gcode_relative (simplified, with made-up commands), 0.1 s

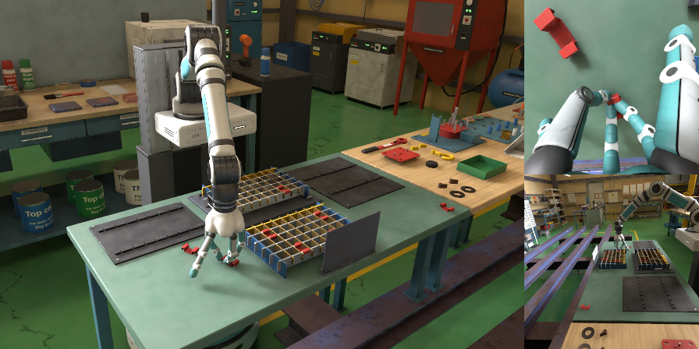R 637 -226 11, 0 0 -100, 85 52 0, 8, tips 0 -14 146, 106 -34 135, 7 10 146, -6 7 147, -105 -34 136. Base. Camera 1483 -751 703, -73 55 -41, 59 81 3

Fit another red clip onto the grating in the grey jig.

G91 G1 X-0.1 Y-0.1 Z7.1 A0.0 B0.0 C0.0 S0.0
M100 (little) 1.3 0.3 2.0
